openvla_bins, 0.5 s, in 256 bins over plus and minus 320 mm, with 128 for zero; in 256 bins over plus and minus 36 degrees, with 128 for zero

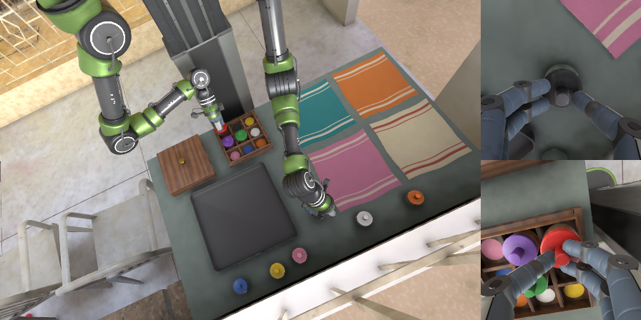R -87 -149 1179, 20 38 90, -27 -87 42, 4, tips 0 -13 145, 12 11 146, -12 6 146. L 278 182 998, 20 38 90, 86 37 -35, 23, tips 0 20 145, 12 -20 146, -12 -20 146. Base. Camera 1081, -20 -38 -90

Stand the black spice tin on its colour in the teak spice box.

129 130 132 128 128 128 0 128 129 128 128 128 128 128 128 128 128 128 128 128 128 128 20 128 126 128 128 130 128 128 131 128 128 128 128
